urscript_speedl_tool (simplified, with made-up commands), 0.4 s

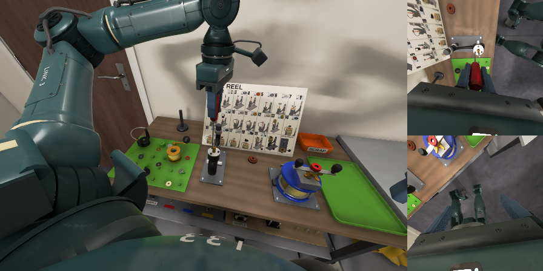R 296 165 52, 0 100 0, 80 0 -60, 110. L 29 193 335, 0 100 0, -44 0 -90, 23. Base. Head 37 40. Camera 482, 0 64 77, 100 0 0

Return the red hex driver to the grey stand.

right: speedl(in_tool([0.000, 0.000, 0.000, 0.00, 0.00, 0.00]), a=5)
right: rq_move(0)
left: speedl(in_tool([-0.036, -0.028, -0.012, 0.00, 0.00, -0.02]), a=5)
left: rq_move(254)
set_base([0.000, 0.000, 0.000])
set_head([0.00, 0.00])
